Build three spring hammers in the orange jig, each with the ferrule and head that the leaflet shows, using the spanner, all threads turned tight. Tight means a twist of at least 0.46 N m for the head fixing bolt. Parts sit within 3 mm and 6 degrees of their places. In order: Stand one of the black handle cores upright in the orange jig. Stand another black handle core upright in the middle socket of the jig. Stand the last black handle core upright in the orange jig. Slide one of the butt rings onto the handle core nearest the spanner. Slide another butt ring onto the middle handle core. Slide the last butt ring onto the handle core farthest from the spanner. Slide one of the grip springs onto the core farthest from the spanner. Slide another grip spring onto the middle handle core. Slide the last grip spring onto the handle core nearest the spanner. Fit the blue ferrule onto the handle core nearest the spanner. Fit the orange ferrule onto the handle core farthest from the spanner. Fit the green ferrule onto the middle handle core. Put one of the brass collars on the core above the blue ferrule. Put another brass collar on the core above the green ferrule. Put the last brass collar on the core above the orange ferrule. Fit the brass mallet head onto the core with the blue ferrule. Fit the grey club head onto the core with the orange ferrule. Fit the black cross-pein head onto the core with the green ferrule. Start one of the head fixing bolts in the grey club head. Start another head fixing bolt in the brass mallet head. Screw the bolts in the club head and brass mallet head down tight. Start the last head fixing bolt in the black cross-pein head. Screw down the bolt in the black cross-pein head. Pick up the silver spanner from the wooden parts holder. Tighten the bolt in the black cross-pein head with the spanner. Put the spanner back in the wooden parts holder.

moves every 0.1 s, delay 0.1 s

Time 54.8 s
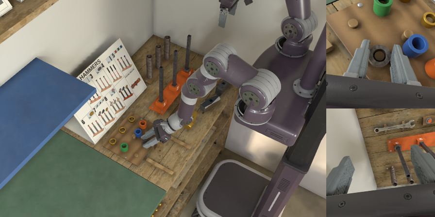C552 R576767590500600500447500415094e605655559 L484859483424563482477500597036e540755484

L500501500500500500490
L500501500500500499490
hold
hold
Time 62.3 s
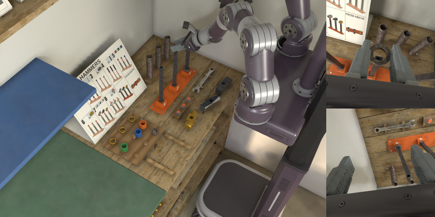C552 R576767591500600500447500415094e605655559 L517790570431563535545500589033e568699508

hold
hold
L501502499
L503505498
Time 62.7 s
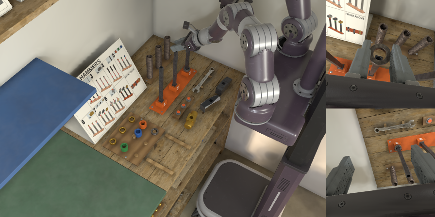C552 R576767591500600500447500415094e605655559 L517790570431563535545500589033e568699508

L503506498
L502506498
L501506498
L501506498
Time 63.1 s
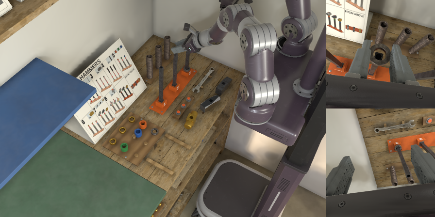C552 R576767591500600500447500415094e605655559 L518793569431563535545500589033e569701508

hold
L500501499
L500499499
hold
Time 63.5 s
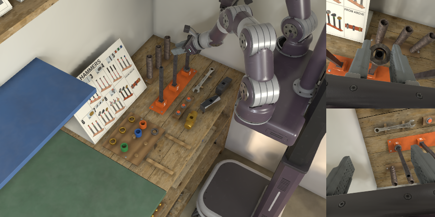C552 R576767591500600500447500415094e605655559 L518795569431563535545500589033e568703509

hold
hold
L501498498
hold
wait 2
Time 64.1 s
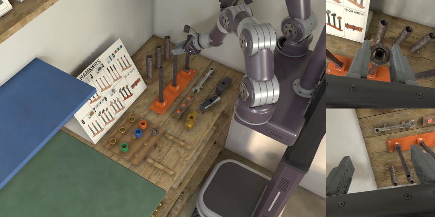C552 R576767591500600500447500415094e605655559 L518795569431563535545500589033e569702509

L500510498
L500522498
L501534498
L501540499
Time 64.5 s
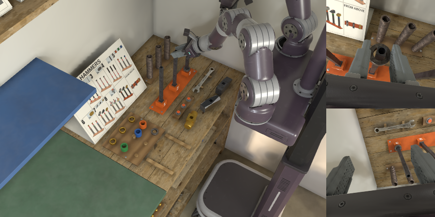C552 R576767590500600500447500415094e605655559 L518801569431563535545500589033e568706510

L501543499500501500500
L501545498
L501545498
L501546498
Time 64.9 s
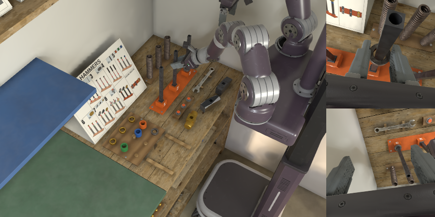C552 R576767591500600500447500415094e605655559 L518820569431563535545501589033e568722513

L501546498
L501544499
L501541498
L502536498
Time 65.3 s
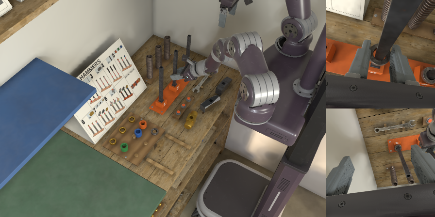C552 R576767591500600500447500415094e605655559 L518839569431563535545501589033e567742514

L501528498
L501520499501500500513
L501510499
hold
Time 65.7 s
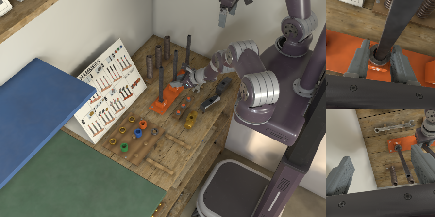C552 R576767591500600500447500415094e605655559 L518850569431563535545500589046e568755512

hold
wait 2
L506496496
L512493492500501500503
L518489485
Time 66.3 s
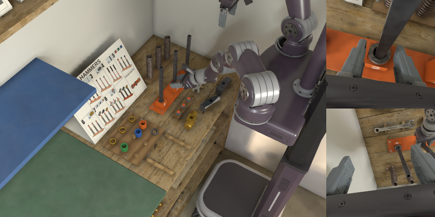C552 R576767591500600500447500415094e605655559 L519850569431563535545500589046e568755512

L520487475
L511487460500499500500
L499488448500497500500
L486490441500491499500
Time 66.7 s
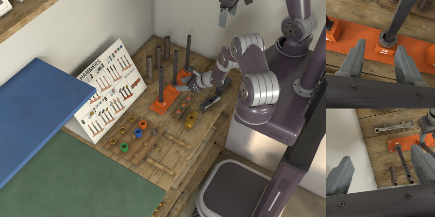C552 R576767591500600500447500415094e605655559 L526845558431563536546500589049e572746509

L476492440500484499500
L470493440500477499500
L467493441499472499500
L465494441499469500500
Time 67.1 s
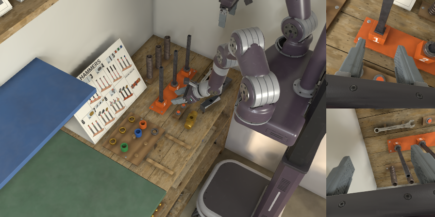C552 R576767590500600500447500415094e605656559 L517842534427564522527499596049e566738503

L464495441499469501500
L464500442499469501500
L466507445499470501500
L474513459499478502500
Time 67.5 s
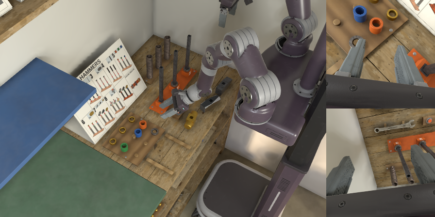C552 R576767591500600500447500415094e605655559 L502841510425564488484499599049e555737501

L484516474499486502500
L493510487499493501500
L499503495500497500500
hold
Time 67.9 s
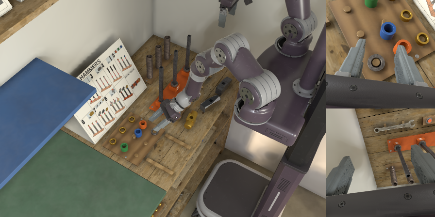C552 R576767590500600500447500415094e605655559 L494846499428563470462500592049e548744499

hold
hold
hold
L499500500
hold
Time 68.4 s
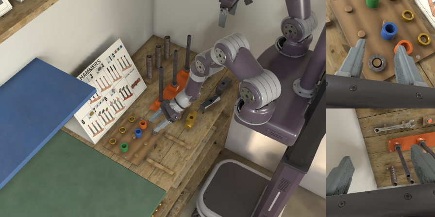C552 R576767590500600500447500415094e605655559 L494846498429563470461500592049e548744499

hold
hold
L501510500500504500500
L501519501500507501500
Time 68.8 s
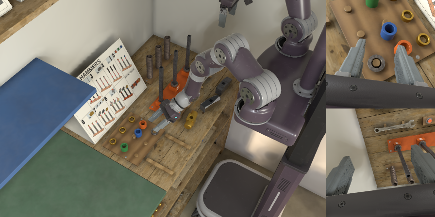C552 R576767590500600500447500415094e605655559 L493847499428563470462500592049e548744499

L501522500500506501500
L501519500501504500500
L501517500501503500500
L501514499
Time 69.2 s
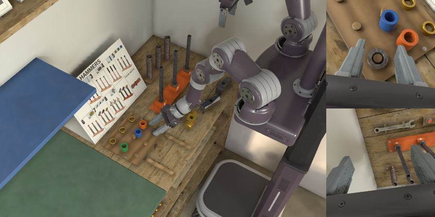C552 R576767590500600500447500415094e605655559 L494856499426563476469500595049e549753497

L501508499
hold
hold
L501501499500500499460
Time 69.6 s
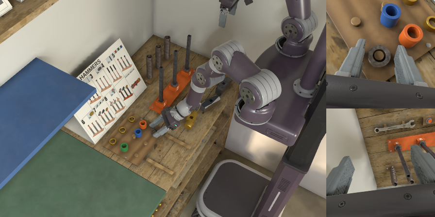C552 R576767590500600500447500415094e605655559 L494858499425562476470500595049e550757496

L501501499500500499460
L500501500501500500465
hold
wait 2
L500494500
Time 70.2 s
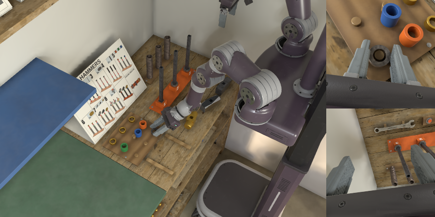C552 R576767590500600500447500415094e605656559 L494858499425562476470500595035e550757496

L500484500
Re500500500 L500470501501501500500e500470500
L502458504500503500500
L503449508499506500500
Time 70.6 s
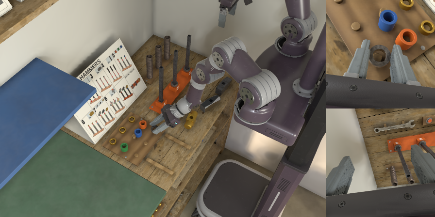C552 R576767591500600500447500415094e605656559 L494852500426563478471499596035e549750496

L504444511499508500500
L504443513500509500500
L504442516500510500500
L504443519500510500500
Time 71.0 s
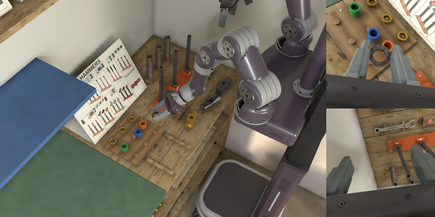C552 R576767591500600500447500415094e605655559 L496830505424564487482499598035e551727496

L504443521500510501500
L504444524499510501500
L504446528499511500500
L504450533500511500500
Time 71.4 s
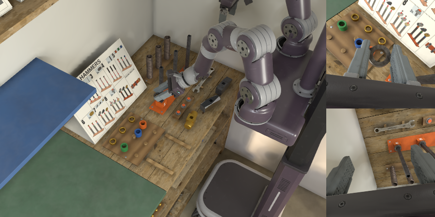C552 R576767590500600500447500415094e605656559 L498806514423563498497499600035e556705493

L505456539500511501500
L505467546499510501500
L505481549500510500500
L503498539500508500500
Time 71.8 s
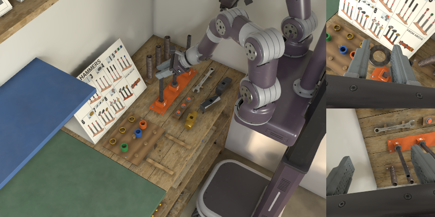C552 R576767590500600500447500415094e605656559 L500789530423563510513500599035e561693493

L502509525501505500500
L501508510501503500500
L501503501
hold
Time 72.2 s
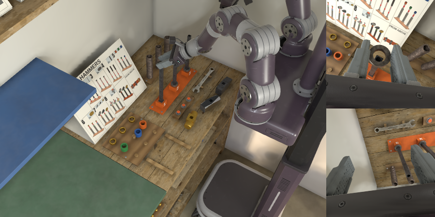C552 R576767591500600500447500415094e605655559 L500790543424563516521500598035e561696498

hold
hold
hold
L501503499
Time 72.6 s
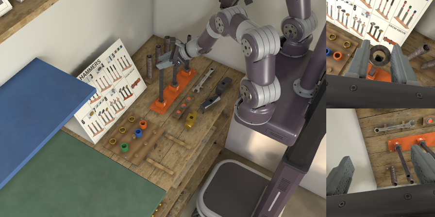C552 R576767590500600500447500415094e605655559 L501790542424563516521500598035e561696498

L502507499
L502508499
L501507499
L501505499
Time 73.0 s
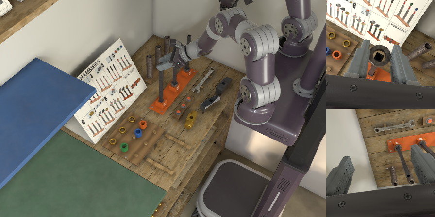C552 R576767591500600500447500415094e605655559 L501793543424563516521500598035e561698499

hold
hold
hold
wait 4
L501509498
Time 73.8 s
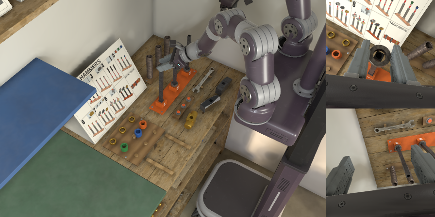C552 R576767591500600500447500415094e605655559 L501794543424563516521500598035e561699499

L501522498
L500534499
L500540499
L501543498
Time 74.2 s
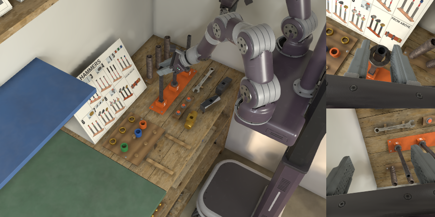C552 R576767590500600500447500415094e605655559 L501803543424563516521500598035e560707502

L501545498
L501545499
L501545499
L502545498
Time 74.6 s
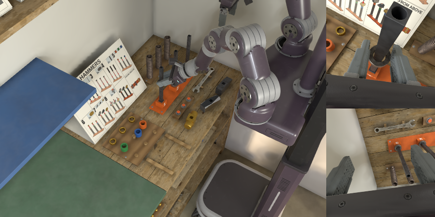C552 R576767591500600500447500415094e605655559 L501822543424563516521500598035e558724505

L502544498
L501541499
L501536499
L501528498
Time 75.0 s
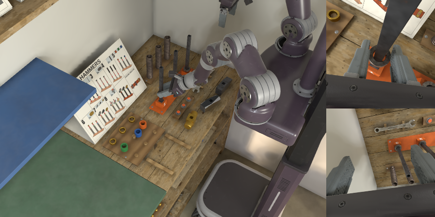C552 R576767591500600500447500415094e605655559 L501841543424563516521500598035e558742506

L501519499501501500511
L501509499
L501502499500500500500
hold
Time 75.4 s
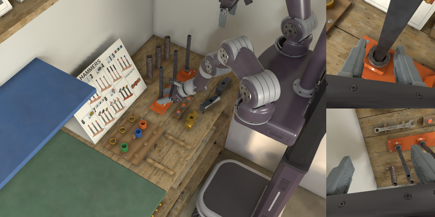C552 R576767591500600500447500415094e605655559 L501850543424563517521500598046e558752505

hold
hold
R493502499502494500460 L507496497
R484506499503486499460 L515492494
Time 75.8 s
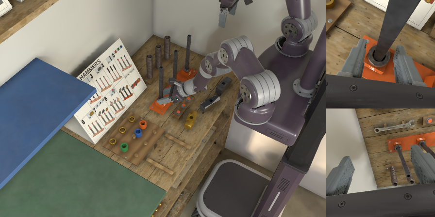C552 R576767591500600500448500414094e605655559 L501850543424563516521500598046e558752505

R473510500505475499461 L522485488
R464512502507467499500 L525478478500499500500
R459513504509464498500 L518471463499494498500
R457512506509462498500 L506466450497488494500
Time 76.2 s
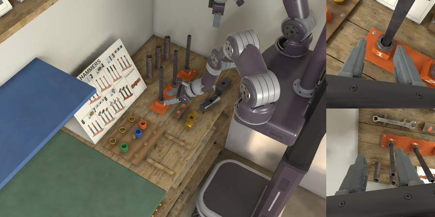C552 R563772592500600509485509402046e597660559 L511843536424564515520500598046e563743505

R456511507509462498500 L492466444495479489500
R455509509509462497500 L483466443494471485500
R455509511510462497500 L477466445497468482500
R455509511510462497500 L474466448500469482500
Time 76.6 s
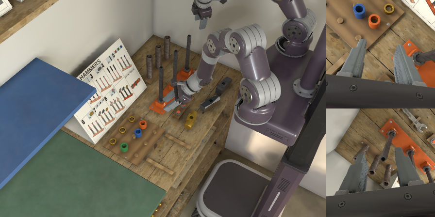C552 R544777596498598521540520410046e585668560 L507829513436576489489505599046e557722501

R456509511510462496500 L473465450504470483500
R456510511510462495500 L474463451507470484500
R458513510511463495500 L476463452510472487500
R460517510511463495500 L478463454512473489500
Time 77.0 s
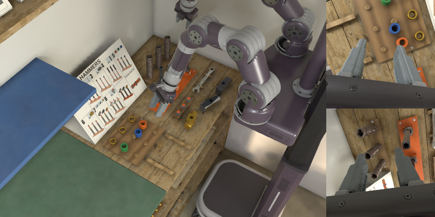C552 R525782601491595531582525448046e576677560 L495814493466590474450506586046e539701491

R463522509512463495500 L482468461511477492500
R466527508512463495500 L487475471509482496500
R470532507512464494500 L494486483505490498500
R473535507513464493500 L498494494
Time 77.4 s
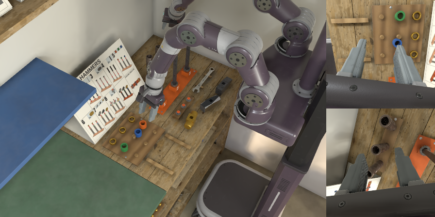C552 R509792605481590539598520502046e567691561 L488802479482596481427499568046e529686477

R477537507514464493500
R480538506513465494500
R485535504511473496500
R491529502508482498500
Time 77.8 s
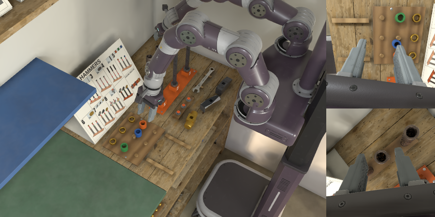C552 R500808608470585543586504551046e562708562 L488802478482597481426500567046e528685475

R496517501504491499500
hold
hold
hold
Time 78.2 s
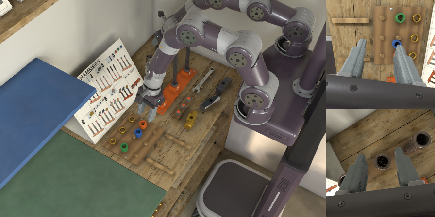C552 R497815608467584543579500561046e561716563 L488802478482597481426500567046e528685475

hold
hold
R503499501 L502499500
hold
hold
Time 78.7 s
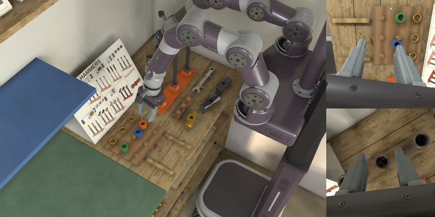C552 R498815609467584544579500561046e561716563 L488802478482597481426500567046e528685475

hold
R499508500500499500500 L501499500
R497516501
R498519501
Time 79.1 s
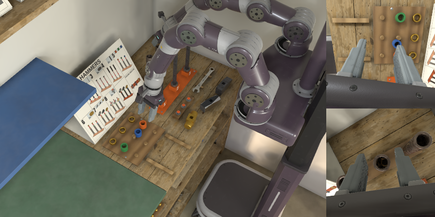C552 R497817609467584543579500562046e561718563 L488802478482597481426500567046e528685475

R500517501
R501514500
R501512499
R501506499
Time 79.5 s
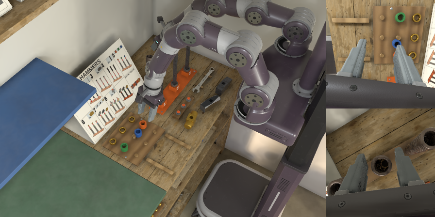C552 R496824610467584543579500561046e560726564 L488802479482597481426500567046e528685475

R502502499
hold
R502499499500500500460
R502498500500500500460
